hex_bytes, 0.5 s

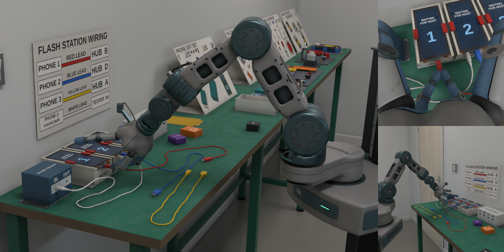R -195 584 1530, -55 77 34, 84 49 25, 116, tips 0 -126 136, 128 0 134, 0 8 153, -10 0 154. Base. Camera 645, 1 29 96, 100 -3 0

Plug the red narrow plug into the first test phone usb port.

81C8038058008008005E9800800800800800800800800800800800800800800800
